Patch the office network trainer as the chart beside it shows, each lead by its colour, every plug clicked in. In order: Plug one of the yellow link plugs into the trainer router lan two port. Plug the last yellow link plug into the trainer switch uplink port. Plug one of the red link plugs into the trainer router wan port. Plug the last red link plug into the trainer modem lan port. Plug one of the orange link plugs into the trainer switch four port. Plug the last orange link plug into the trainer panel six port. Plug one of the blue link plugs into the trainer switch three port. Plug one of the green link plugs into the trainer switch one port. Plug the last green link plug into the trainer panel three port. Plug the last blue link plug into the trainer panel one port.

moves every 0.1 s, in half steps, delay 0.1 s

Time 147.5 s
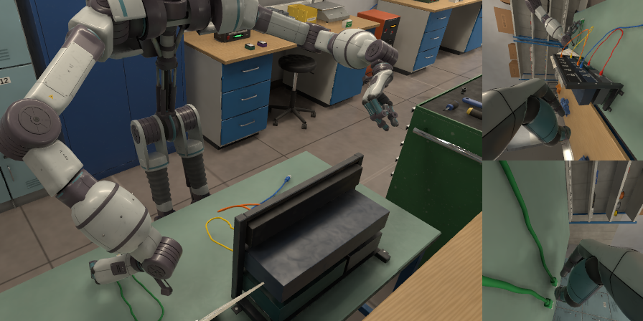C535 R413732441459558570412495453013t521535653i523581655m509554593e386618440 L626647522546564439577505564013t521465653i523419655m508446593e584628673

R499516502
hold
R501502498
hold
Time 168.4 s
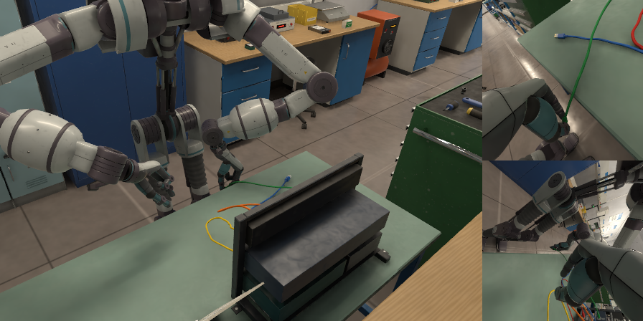C535 R452696480557582495515496599013t521535653i523581655m509554593e319607471 L495751564477594477412469463000t522457653i524428655m508446590e581650591

Lm500500496
Lm500500496
L500498500m500500496
L501484498
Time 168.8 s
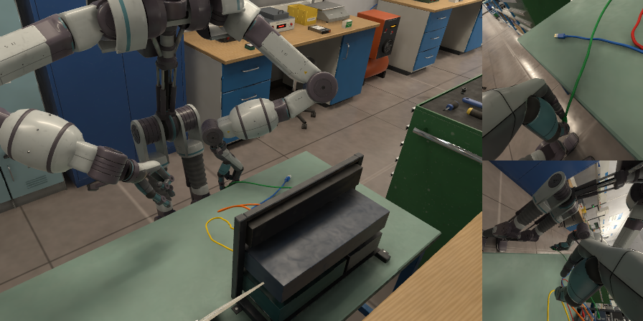C535 R452696480557582495515496599013t521535653i523581655m509554593e319607471 L495751564477594477412469463000t521457653i524428655m508446585e581649591

L501464498m500500496
L500438496e515478502
L499420490500496500500m500499497e516474500
L499418483505480503500e514478499
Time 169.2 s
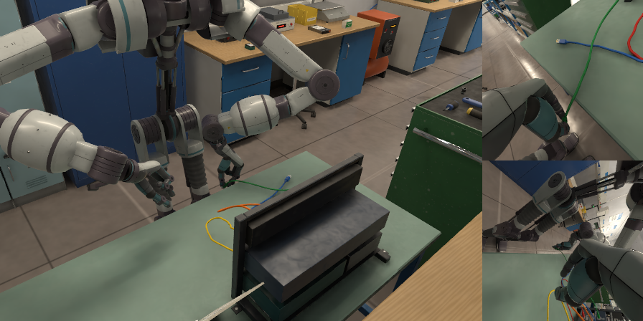C535 R452696480557582495515496599013t521535653i523581655m509554593e319607471 L496742564477594477412469463000t521457653i524428655m509446581e584645591

L497426473513462505500e507488500
L498434464517450507500e506486490
L498438457515446509500e508468470
L498444452514446511500e509468473
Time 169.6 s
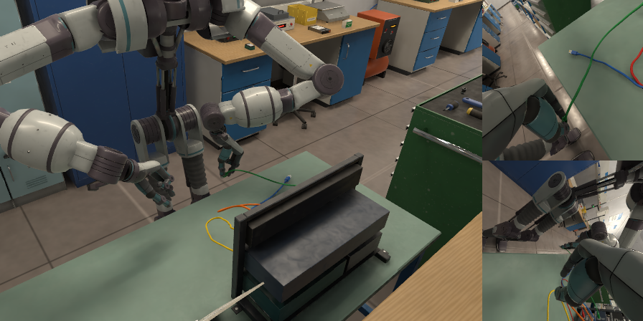C535 R452696480557582494515496599013t521535653i523581655m509554593e319607471 L495726558479595478428470438000t521457653i524428655m509445580e586641588

L498448448513446513500e509478489
L499452446512446514500
L500454444511446516500
L506454443510446518500
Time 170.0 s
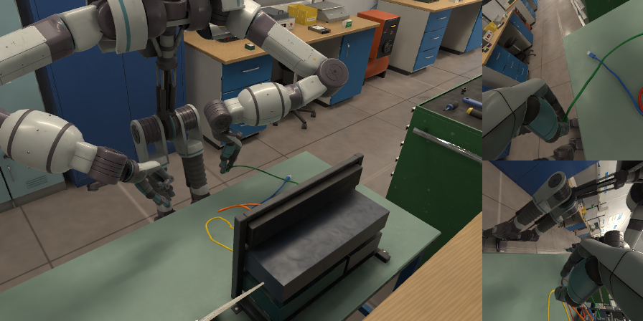C535 R452697480557582495515496599013t521535653i523581655m509554593e319607471 L495715548479595478460471413000t521457653i524428655m509445580e587637587

L510456443509446517500
L516458442506446517500
L519460444505446519500
L527462446503446518500e512504551
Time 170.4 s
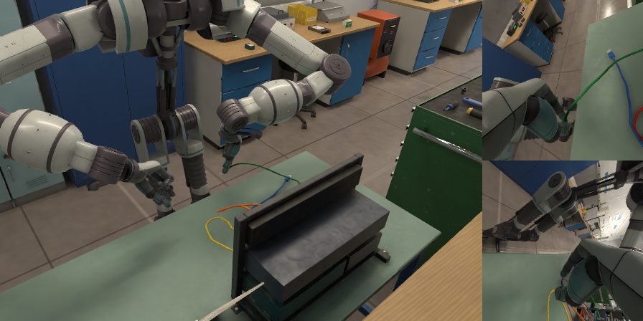C535 R452697480557582495515496599013t521535653i523581655m509554593e319607471 L497706536477594475500475403000t521457653i524428655m509445580e590635593

L531462448500446519500
L534464450500448519500
L535464449498446520500
L536468451496446519500
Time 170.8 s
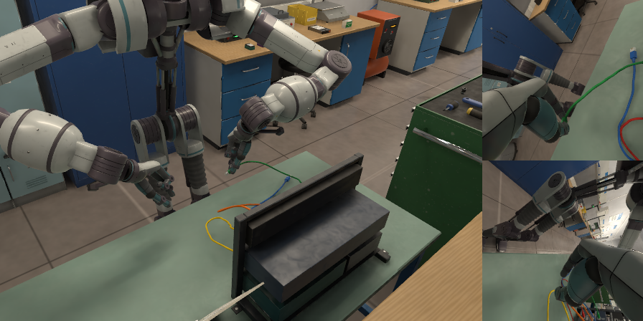C535 R452696480557582495515496599013t521535653i523581655m509554593e319607471 L503698525476591468539479410000t521457653i524428655m509445580e593635603

L541468454494446518500
L543468456493446517500
L543470456490446517500
L544470457488446516500
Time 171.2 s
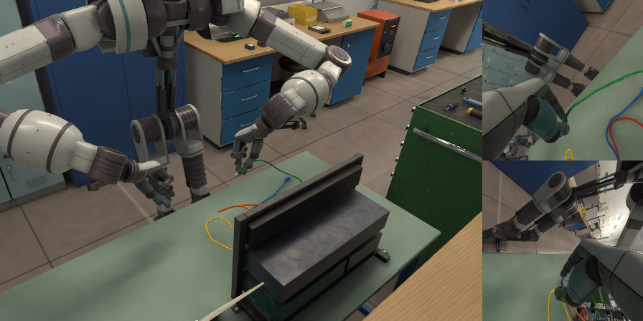C535 R452696480557582495515496599013t521535653i523581655m509554593e319607471 L511691514480587456573483433000t521457653i524428655m509445580e594634615

L544470457488446516500e507488560
L544470457486446515500
L543470456486446512500
L542472457484446511500
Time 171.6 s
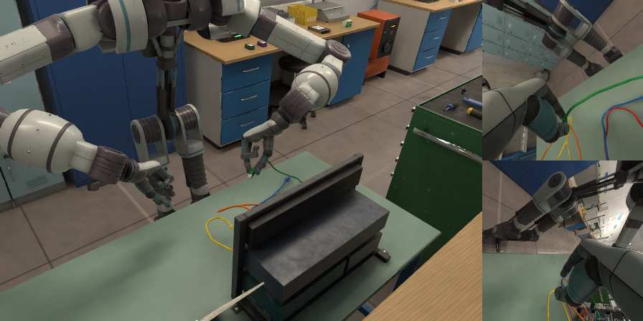C535 R452696480557582495515496599013t521535653i523581655m509554593e319607471 L521684505490582443594488467000t521457653i524428655m509445580e595632625

L543472456482446510500t502486496m500499499
L541474454483446509500
L541474454482446508500
L540476452481446505500
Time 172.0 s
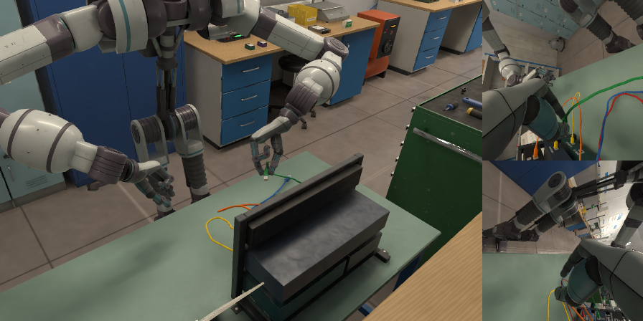C535 R452696480557582495515496599013t521535653i523581655m509554593e319607471 L530678494509576435600494506001t521457653i524428655m509444579e595632632

L540478452479446504500
L538480448480446502500
L538484448478448501500
L542492446479452499500
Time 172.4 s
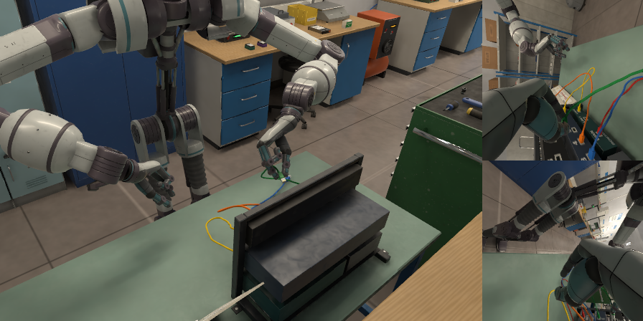C535 R452696480557582495515496599013t521535653i523581655m509554593e319607471 L540673484532568434590500544001t521457653i524428655m509444579e590642632

L541498447483458497500
L535504456490474497500
L527508467
L516506481
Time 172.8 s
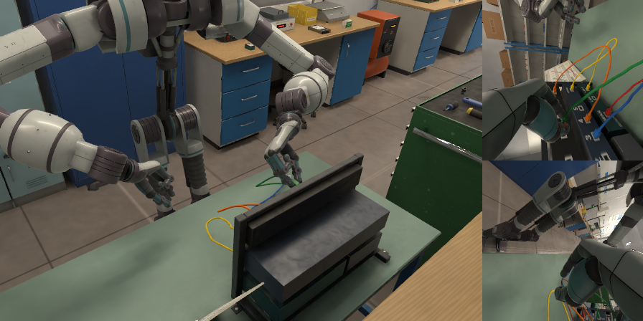C535 R452696480557582495515496599013t521535653i523581655m509554593e319607471 L548672474547563438577505563001t521457653i524428655m509444579e584652627

hold
L500502500
hold
hold
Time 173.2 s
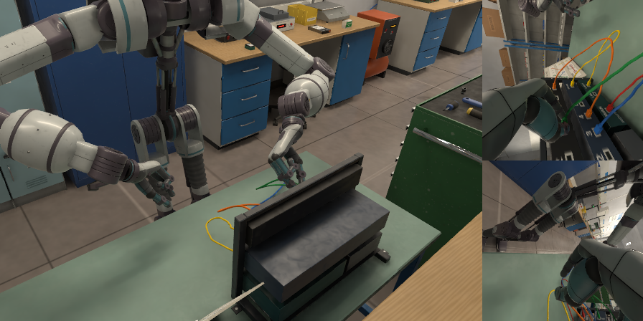C535 R452696480557582495515496599013t521535653i523581655m509554593e319607471 L549673473548562437577505563001t521457653i524428655m509444579e584652627

hold
hold
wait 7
L503500499498500503500
L505500499493500508500
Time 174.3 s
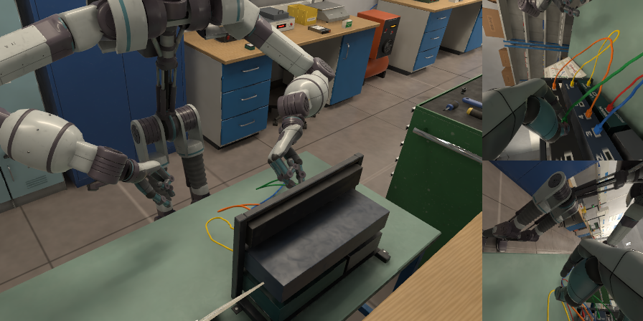C535 R452696480557582495515496599013t521535653i523581655m509554593e319607471 L549673473548562437577505563001t521457653i524428655m509444579e584652627

L508500498492500509500
L508502498493500508500
L508500495t503486496
L506500494
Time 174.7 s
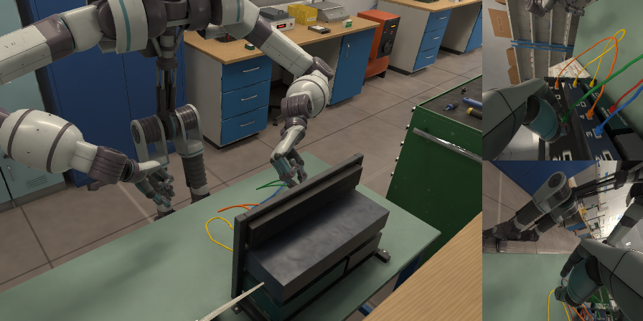C535 R452696480557582495515496599013t521535653i523581655m509554593e319607471 L551673472544561435577512563001t521457653i524428655m509444579e584653630

L504498493
L504500493
hold
hold
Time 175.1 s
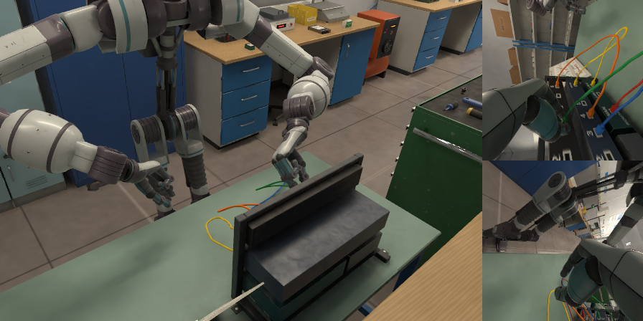C535 R452697480557582495515496599013t521535653i523581655m509554593e319607471 L552673471544561434577513563001t523457653i524428654m509444579e584652629

hold
hold
hold
L504502498
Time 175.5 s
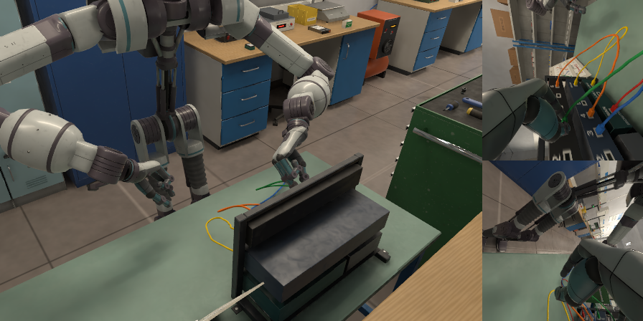C535 R452696480557582495515496599013t521535653i523581655m509554593e319607471 L552673471544561434577513563001t523457653i524428654m509444579e584652629

hold
hold
hold
hold
L504500498t502478492i504521492m500501500
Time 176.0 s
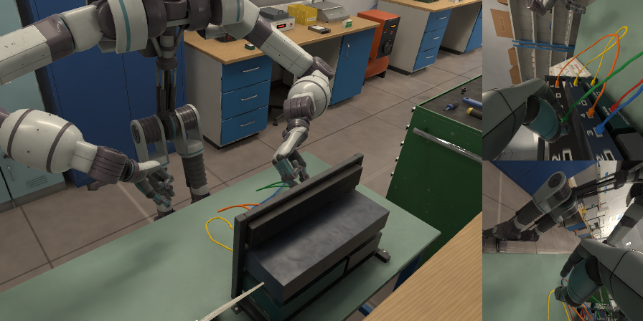C535 R452696480557582495515496599013t521535653i523581655m509554593e319607471 L552673471544561434577513563001t523457653i524428654m509444579e584652629

L505500496t503473489i505526489
L507500492t503472489i505527489
L508502491
L509502489
